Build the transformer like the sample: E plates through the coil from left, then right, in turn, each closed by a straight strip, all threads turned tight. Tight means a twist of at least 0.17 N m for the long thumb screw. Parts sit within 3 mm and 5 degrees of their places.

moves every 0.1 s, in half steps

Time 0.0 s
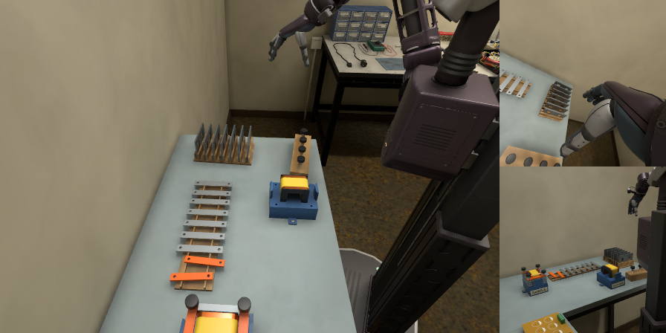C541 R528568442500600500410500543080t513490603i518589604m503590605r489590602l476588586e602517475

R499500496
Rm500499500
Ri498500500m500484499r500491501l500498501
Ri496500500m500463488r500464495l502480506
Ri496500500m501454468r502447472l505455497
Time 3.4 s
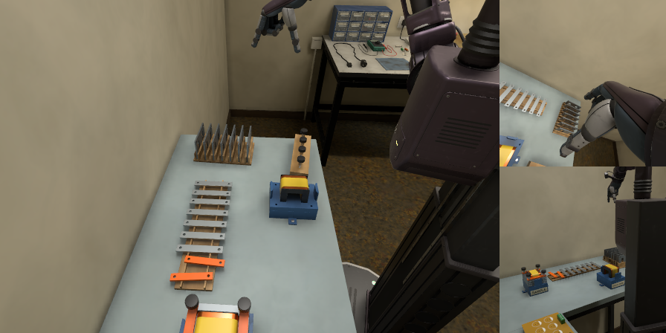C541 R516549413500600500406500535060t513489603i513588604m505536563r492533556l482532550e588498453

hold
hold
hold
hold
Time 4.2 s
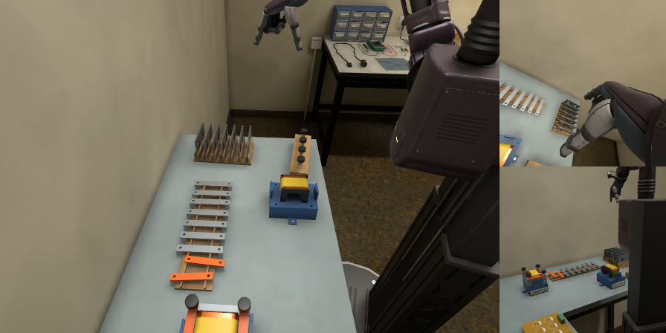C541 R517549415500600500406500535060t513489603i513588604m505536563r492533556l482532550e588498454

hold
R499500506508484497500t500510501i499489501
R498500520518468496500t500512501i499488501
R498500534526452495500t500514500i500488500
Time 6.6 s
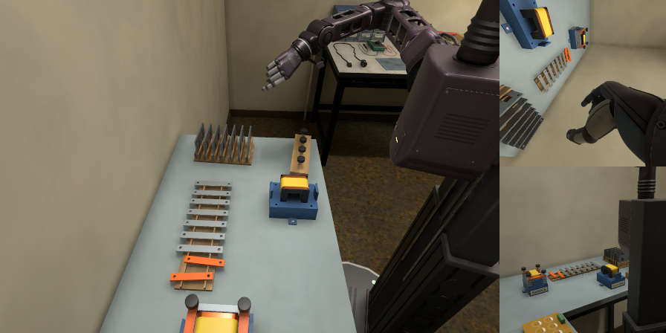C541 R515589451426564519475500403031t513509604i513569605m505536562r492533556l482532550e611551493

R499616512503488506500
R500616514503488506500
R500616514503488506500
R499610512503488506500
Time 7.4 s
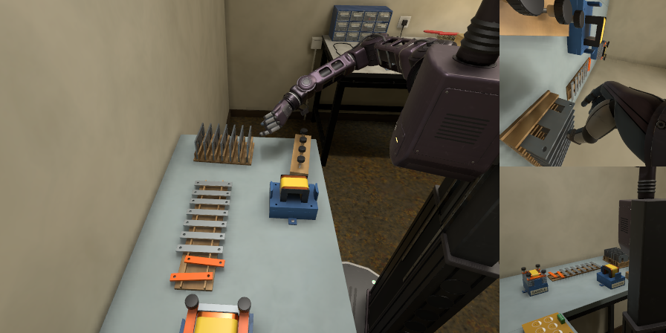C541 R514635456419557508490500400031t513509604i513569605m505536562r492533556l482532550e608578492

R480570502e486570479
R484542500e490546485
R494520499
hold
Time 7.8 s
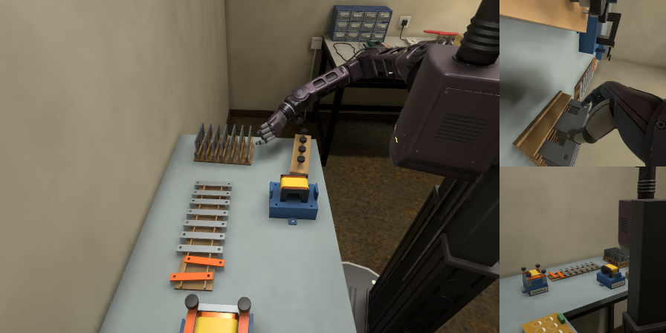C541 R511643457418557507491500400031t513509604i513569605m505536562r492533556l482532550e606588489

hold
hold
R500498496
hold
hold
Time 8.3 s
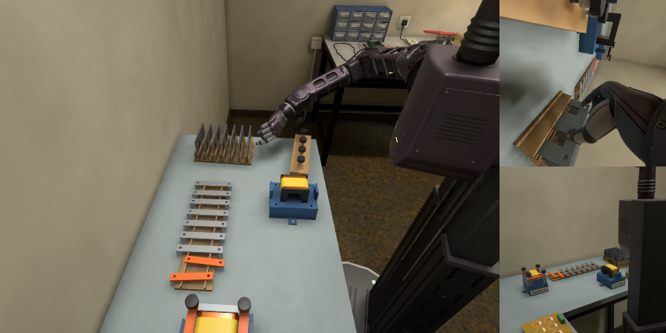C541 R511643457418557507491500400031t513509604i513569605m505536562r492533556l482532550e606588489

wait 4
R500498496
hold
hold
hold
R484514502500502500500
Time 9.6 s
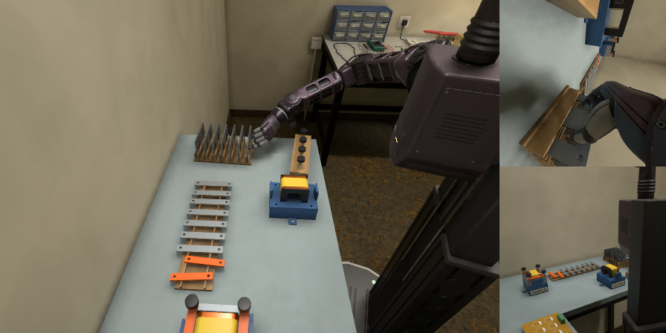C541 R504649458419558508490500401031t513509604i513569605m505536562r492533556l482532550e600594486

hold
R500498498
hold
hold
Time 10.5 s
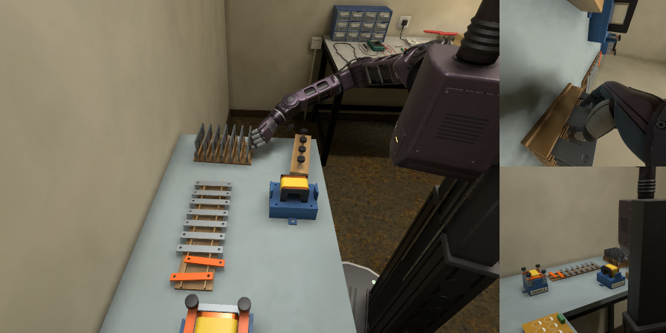C541 R503650458419557509489500401024t513514605i513564606m505536562r492533556l482532550e599596485

Rt500504500i500495500
Ri500496499
Rt500509499i501491498m500500498r500500498l501501498
R502496498t501515497i502486497m501500497
R502478498t501515497i502486497r500500497l501500498
R502456498t501516497i501485497m500500497l500500498
R500428498i501484497r500500498
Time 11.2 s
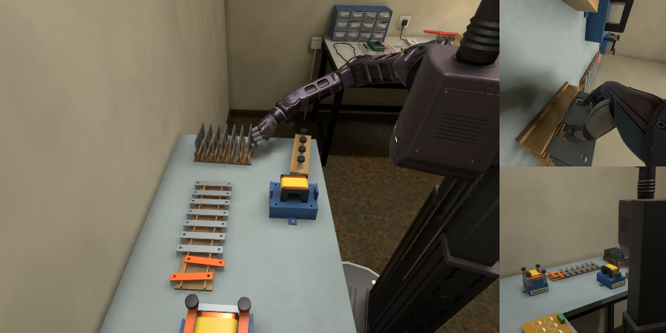C541 R503646458419557509488500401022t514515604i513562605m506536559r492533553l482533547e600593486

R502412496m500500497r500500498l500500498
R502398496e507432523
R502396496m500500497r500500498l501501498e508430521
R500406498e506440515
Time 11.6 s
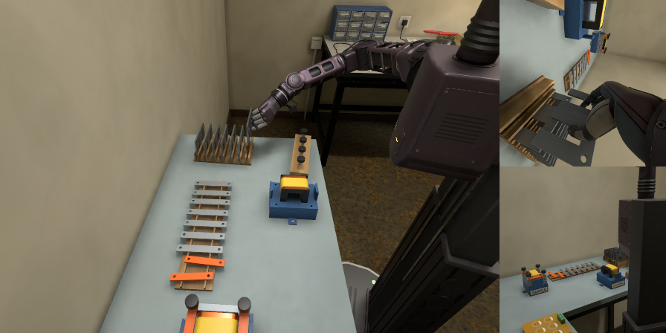C541 R503628458419557509488500401022t514515605i513562606m505536555r492533551l482533545e601580491

R502428498m500501498r500500498l500501498
R502458496
hold
Rt499516497m500501499r500501499l500501499
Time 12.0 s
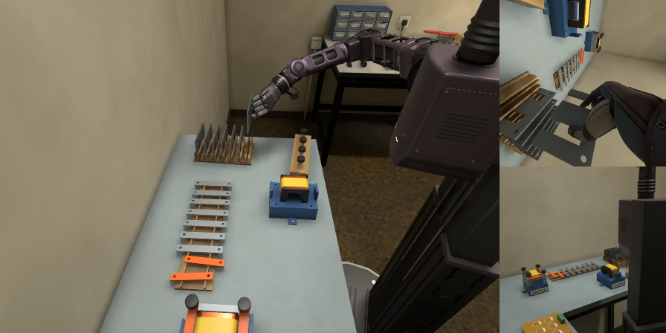C541 R503618458419557509489500401022t514515605i513562606m505537553r492533549l482534543e602575492

R500498498
hold
R515498486
R543496465r500501499
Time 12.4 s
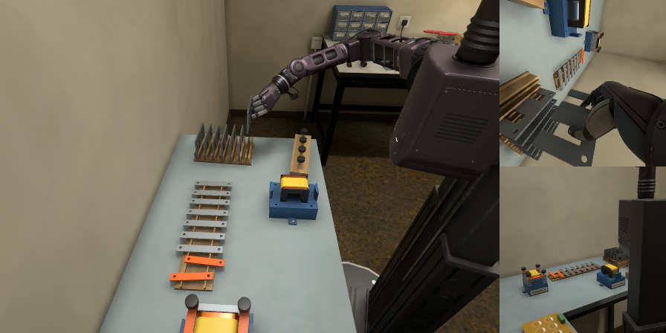C541 R504618457419557509489500401023t513515605i513562606m505538553r492534548l482535543e603575492

R565496447
R576494440502500500500
R576496438
R570496442r499501500
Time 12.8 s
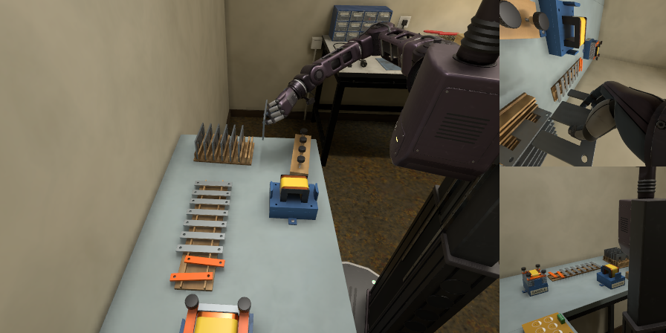C541 R517618447419557510488501401023t513515605i513562606m505538553r492535547l482535543e610570493

R561498449
R537498468
R514498484
hold
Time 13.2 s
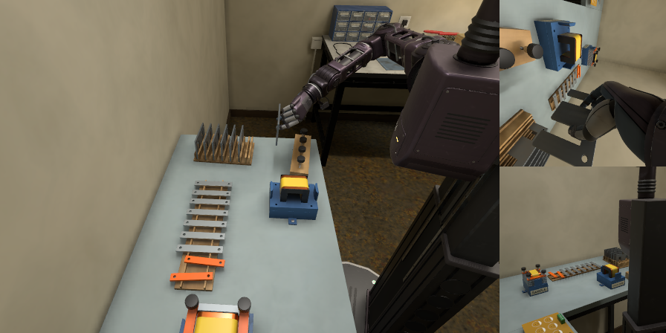C541 R526618441419557510488500401022t513515605i513562606m505538553r491536547l482535543e616571493

R498500496
hold
hold
B504502504
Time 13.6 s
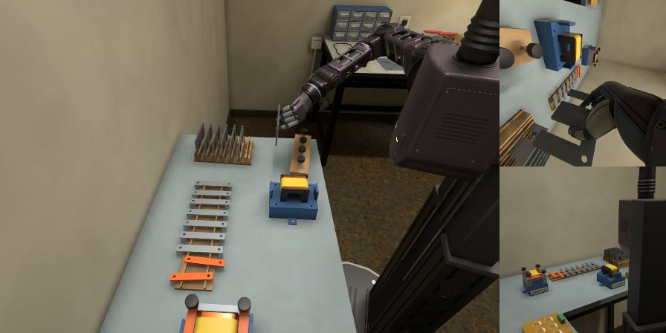C541 R525618441419558510488501401023t513515605i513562606m505538553r491536547l482535543e616571493

B514506517
B528513536
R490502495500500500500 B540520553
B549525563
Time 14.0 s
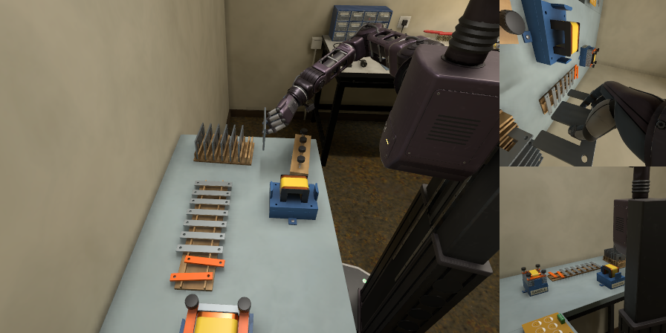C541 R515617434418557504495500400023t513515605i513562606m505538553r491536547l482535543e593571492

B551526565
B549525563
B541521554
B530515539
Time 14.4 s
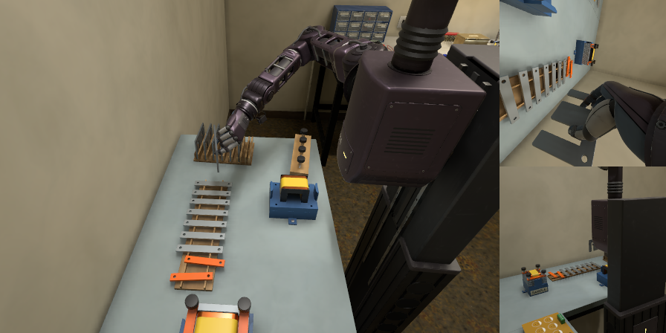C541 R477618408419557488515500401022t513515605i513562606m505538553r491536547l482535543e550571483

B516508520
hold
hold
hold
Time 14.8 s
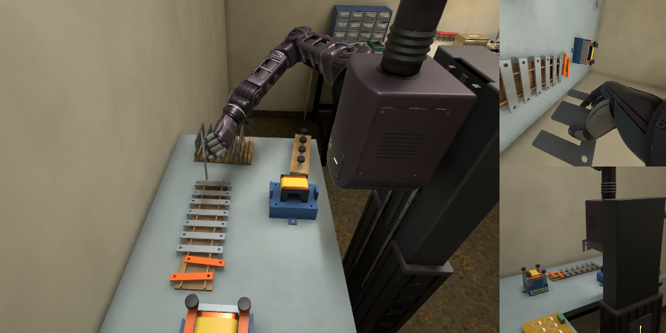C541 R472618403419557485519500402022t513515605i513562606m505538553r491536547l482535543e543571481

hold
hold
hold
hold
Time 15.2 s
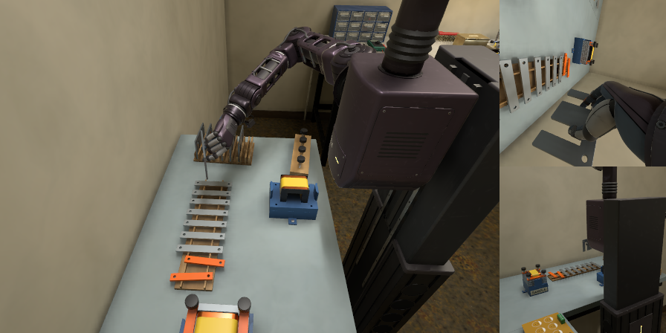C541 R472618403419557485519500402022t513515605i513562606m505538553r491536547l482535543e542571480

hold
R517500487504490489500
R533502476507478475500
R550504463512466462500
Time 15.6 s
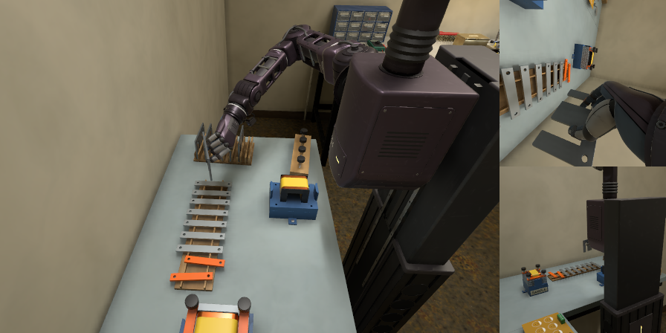C541 R475618402425563481525501403022t513515605i513562606m505538553r491536547l482535543e540569480

R562506455516458452500
R569506449522454449500
R567506448526454450500
R567508448530454453500
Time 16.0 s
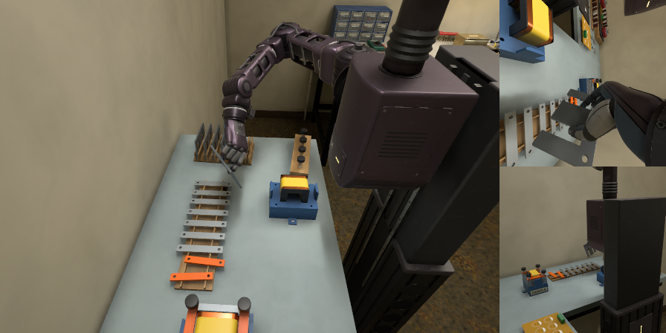C541 R488621393456586474552501415022t513515604i513562606m505538553r491536547l482535543e528567476

R567508448533456456500
R567508448537454458500
R568510446540454461500e388488406
R568510446542456465500e392488389
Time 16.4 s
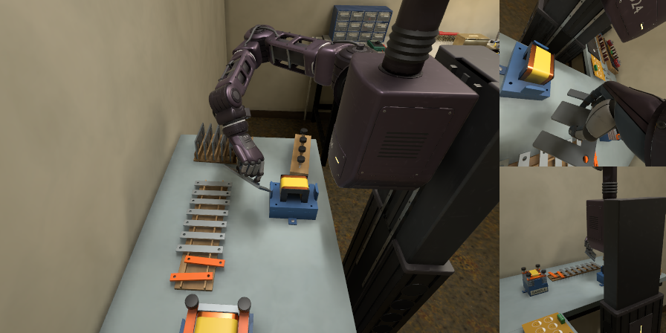C541 R502623383489599488576501435022t512515604i513562606m505538553r491536547l482535543e508565462

R570510445545456468500e397492371
R572512445548456473500e407498353
R573512443549454477500t502515497e419494335
R575512444551454480500e435486316
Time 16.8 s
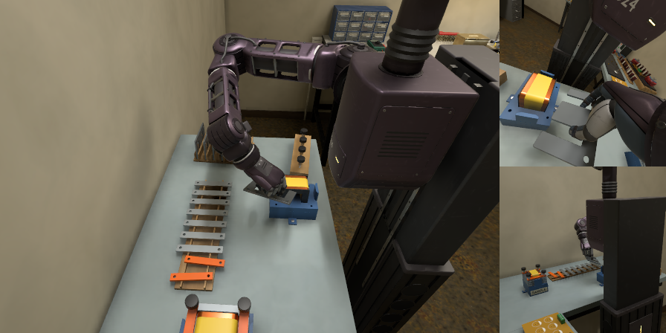C541 R517626374507598520592501462022t512515604i513562606m505538553r491536547l482535543e489564434

R575514444550456484500e460512312
R567518450547460489500e484536336
R559528461538466493500e502554366
R539550479525478497500e511560414
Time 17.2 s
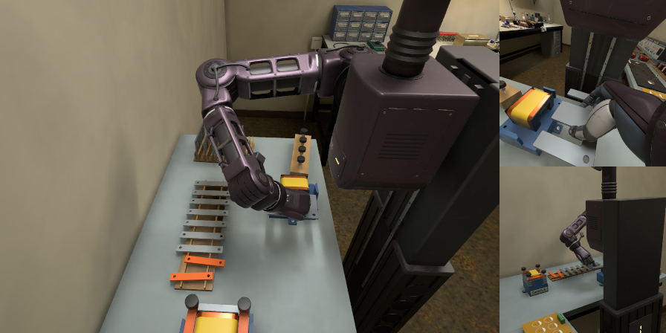C541 R530629365505585552599500489022t512515604i513562606m505538553r491536547l482535543e484569401

R523570496513490498500e514566460
R509570516504496499500e512562500
R505556527
R502532521
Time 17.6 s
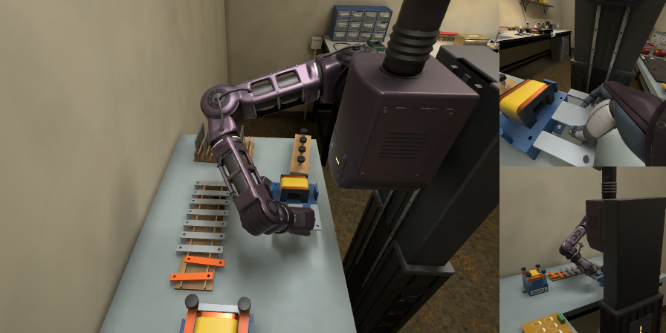C541 R532642368503582558600500494022t512515604i513562606m505538553r491536547l482535543e487581397

hold
hold
hold
hold
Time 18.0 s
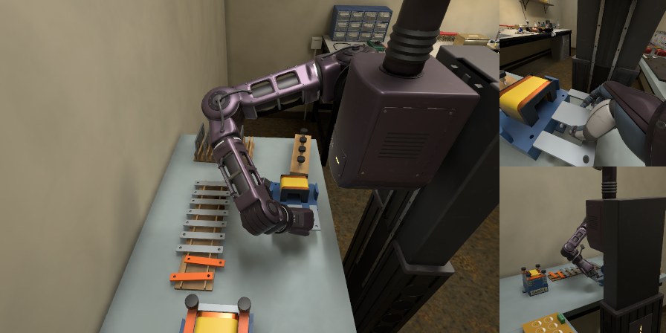C541 R533644369503582557600500494022t512515604i513562606m505538553r491536547l482535543e487582398

hold
hold
R504506513498502502500t503516497
R505512527497504504500
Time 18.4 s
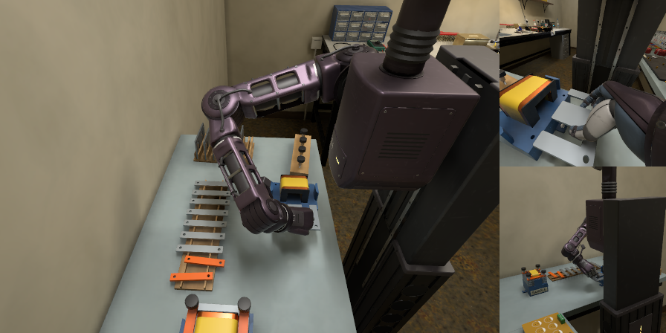C541 R533645370503582556600500494022t512515604i513562606m505538553r491536547l482535543e487582399

R505514538497504504500e494488529
R503512537497502504500e492474521
R503506535498502502500e494476521
R505500536e496484528
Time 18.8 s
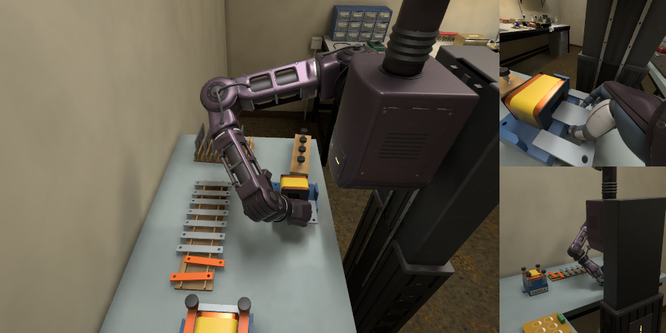C541 R533647378503583555600502492023t513515605i513562606m505538553r491536547l482535543e486579404

R504498540e499492536
R504500542t501512498i501488498e499492535
R504500529t500504500i500496500
R502500513t500499500i500501500
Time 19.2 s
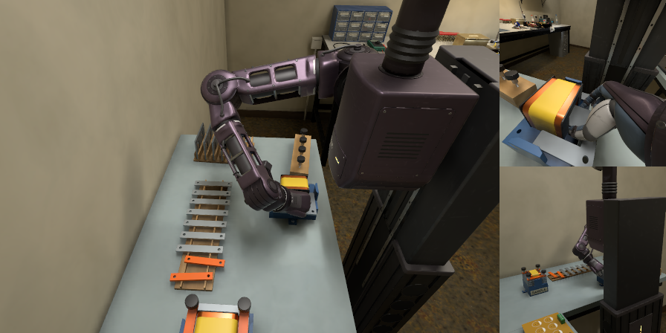C541 R534647385503584555600502491024t512514605i512563606m505538553r491536547l482535543e485577410

Rt500497500i500503500
Rt501496500i501505500
Rt501494500i500507500m500499504r500500501l500499503
Rm500498506r500498505
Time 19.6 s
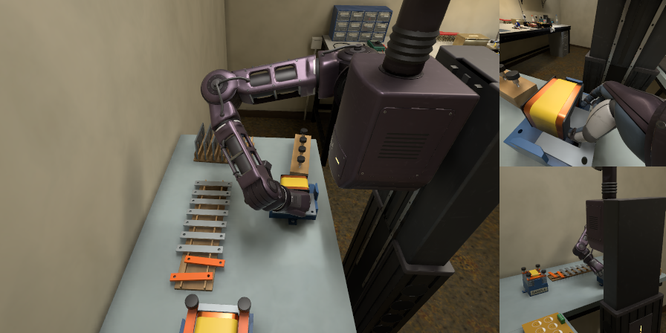C541 R534647385503583555600502492031t512509605i513568606m505537555r491536548l482535544e485577411

Rm500499506r500499504l501498505
Ri500501499m500500505l500500503
Rt501500500i500502500m500500504r500499504l501499504
Rt501507500i501495500m500500502l500499502
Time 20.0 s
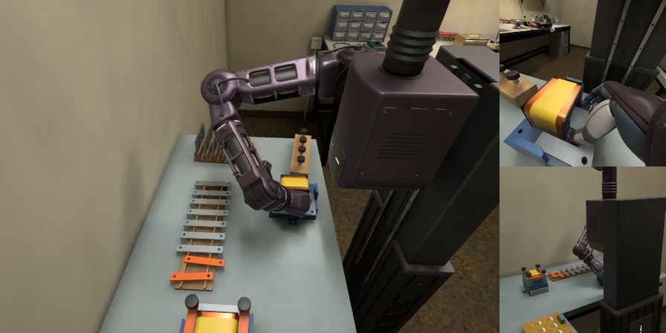C541 R534647385503583555600502492033t512508605i513571605m505536561r491534554l482533549e485577411

Rt501514499i501488499m500500498r501500500l501500499
R502498498t501517498i501485498r500500497
R501488494502498498500t500496500i499504500m500500502r500500501l500500501
R500478488505496497500t500491500i499509500m500500503r500500502l500500501
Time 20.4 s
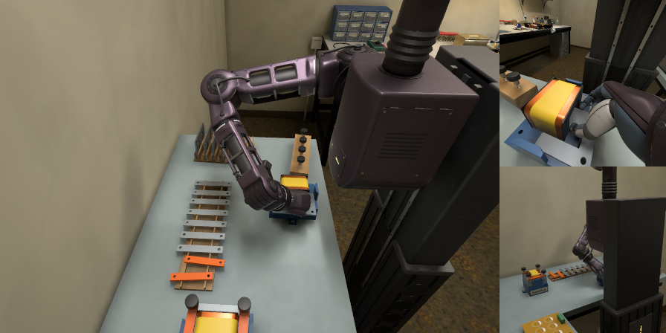C541 R534646384503583556600501493021t513516604i513563605m505536561r492533554l482533549e485577410

R499478473505496497500i499510501l500500501
R498484459t500496500i500503500r500500501l500500501
R499494443
R498504436e508532461
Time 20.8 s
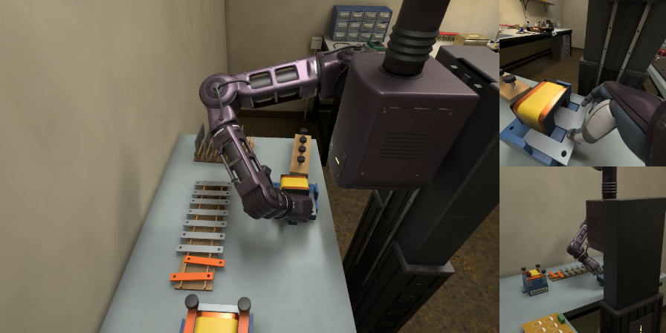C541 R533643378503582557600500494031t512509604i513569605m505536562r492534555l482533550e485577404

R498516449e513550474
R498524469
R501524494
R502518513
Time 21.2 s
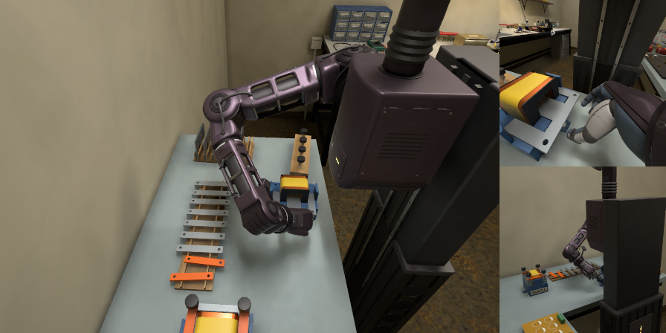C541 R533647371503582557600500494031t512509604i513569605m505536562r492534555l482533550e487584400

R503512525e497492514
R502504531e493478513
R504500531e493476515
R502498531
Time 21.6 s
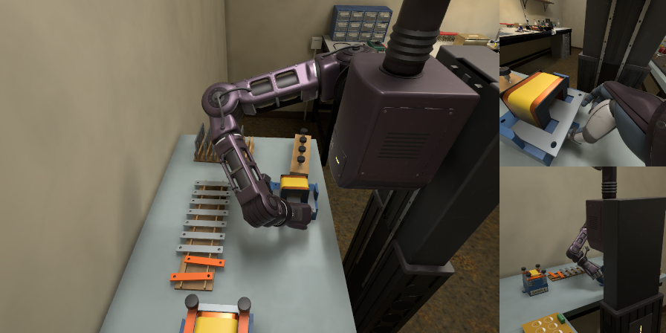C541 R533648377503582557600500494031t512509604i513569605m505536562r492534555l482533550e486581403

R503500525t501501500
R502500519
R502500511
R500498502
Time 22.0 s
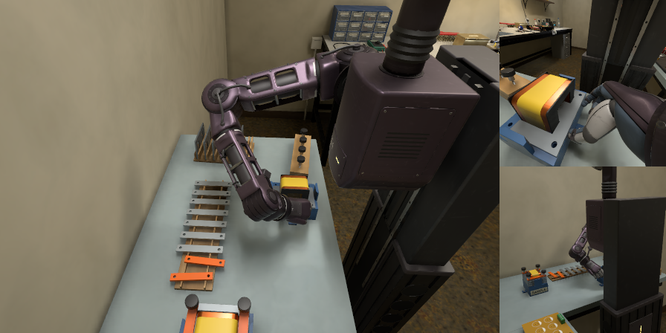C541 R533648380503582557600500494030t511510604i512569605m505536562r492534555l482533550e486581406

R500490490
R500478478i501499501e495478475
R500456467e492462470
R499434465e493464482
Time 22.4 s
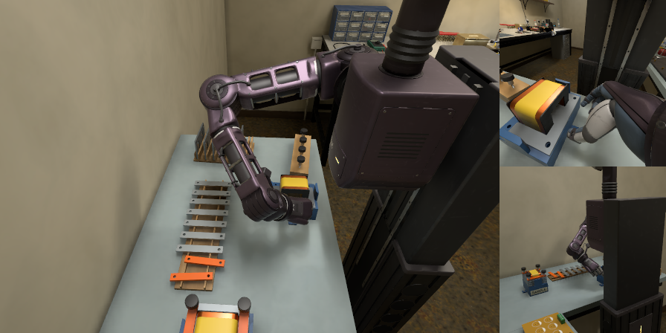C541 R533644377503582557600501494030t513510604i513569606m505536562r492534555l482533550e485577403

R499414473e493454496
R501412484i500500499e492440498
R502440492
hold
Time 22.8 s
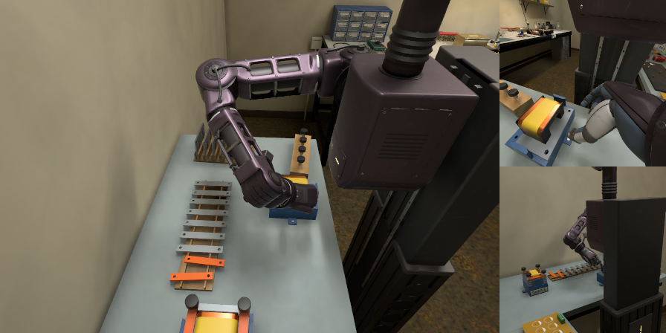C541 R533628373503582557600501494029t513510604i513568605m505536562r492534555l482533550e484567402

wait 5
R502500498
hold
hold
hold
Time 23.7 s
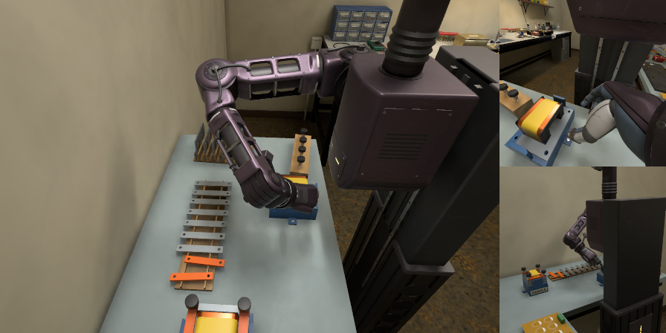C541 R533628373503582557600500494029t513510604i513568605m505536562r492534555l482533550e484567402

R481504513498514500500t500505500i500495500e498480528
R458506526494528501500e498470569
R430510543487546502500t500505500i500495500e505470615
R414512554483556503500t500504500i500496500e520484643
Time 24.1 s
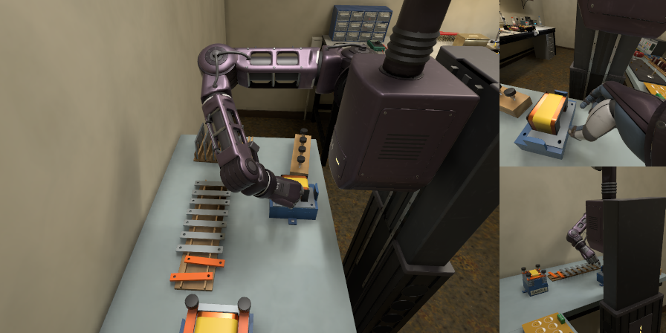C541 R524630378515585550596500472022t513515604i513563605m505536562r492534555l482533550e484563413

R404512562483562505500t500504500i500496500e533490651
R402514564484564507500t500501500i500499500e545496642
R404514562486564509500t500506499i500494499m500500499r500500499l501500499
R404514560487564512500t500502500i500498500m499500500r500501500l501500500
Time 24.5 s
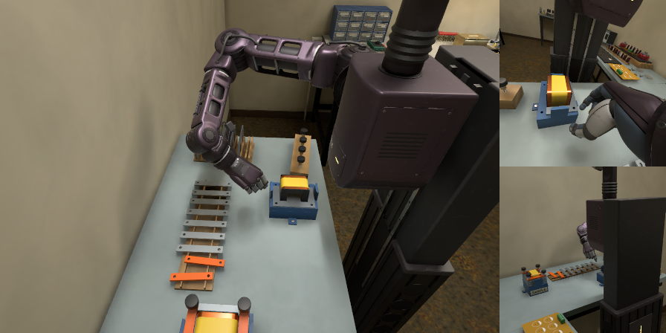C541 R507633389528590533578498438017t513519604i513560605m505536562r492534555l482533550e492562441

R404512560487564512500t500507499i500494499m500500499r500500499l500500499
R404514560489566514500t500501500i500499500m500500501r500500501l500500501
R406514561491564516500t499498501i499502501
R409514559493564517500t499496501
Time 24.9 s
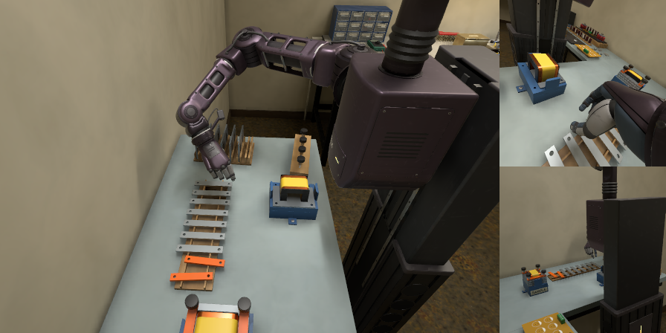C541 R488636401530595512544497410012t513522604i513557605m505536562r492534555l482533550e503565457

R411514558495564515500
R414514554495562515500t500499500i500501500e529506528
R428520545497552514500e521508518
R447526532500538512500
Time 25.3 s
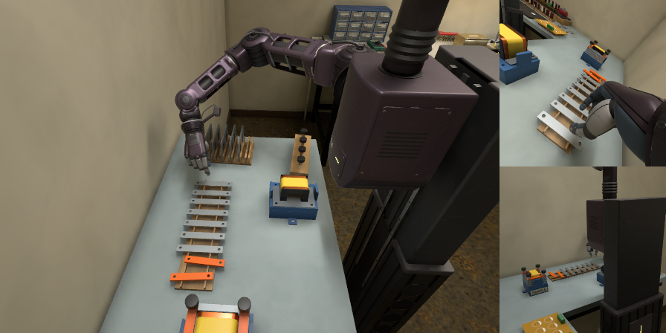C541 R470640413522598497501496400016t513519605i513560606m505536563r492534556l482533550e509567463

R475542515500524508500
R495548503
R504536499
R505514497
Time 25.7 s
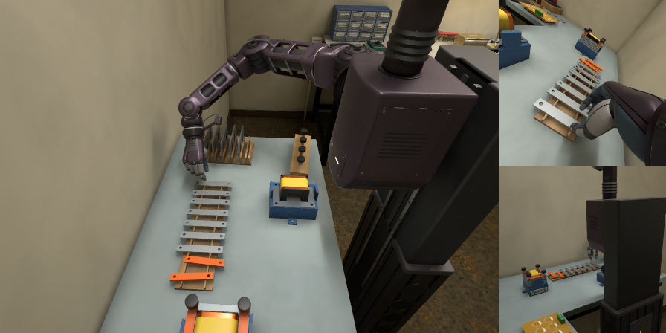C541 R468647414519598495494496400016t513519605i513560606m505536563r492534556l482533550e510572463

hold
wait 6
R501498496
hold
hold
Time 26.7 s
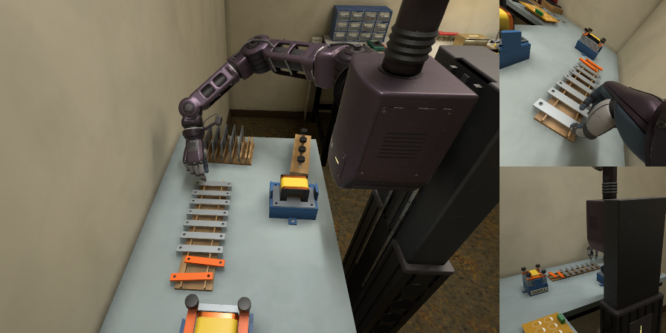C541 R468647414519598495494496400016t513519605i513560606m505536563r492534556l482533550e510572463

hold
R505518497502502500500
R509536498
R511546496
R509540496
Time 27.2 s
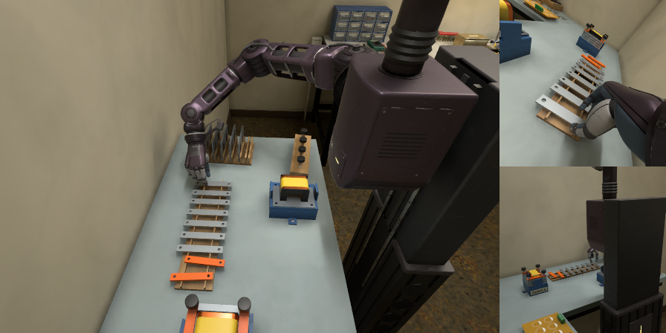C541 R469653414519598496493497400016t513519605i513560606m505536563r492534556l482533550e510576462

R505524497
R502508498
hold
Rt500506500i500494500
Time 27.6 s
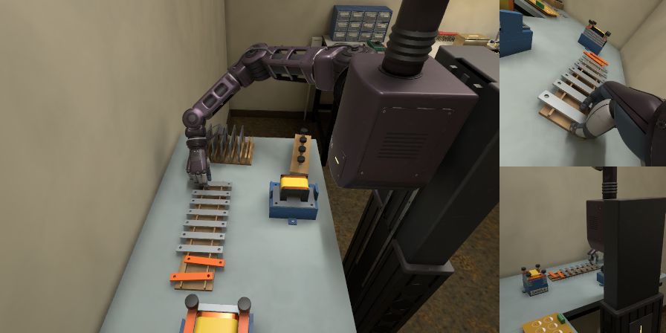C541 R469656414518598496493497400016t513519605i513560606m505536563r492534556l482533550e510578462

R502500498
Rt500506500i500494500
Rt500505500i500494500
Rt500503499i500496499
Rt501508497i502491497m500500498r500500498l500500498
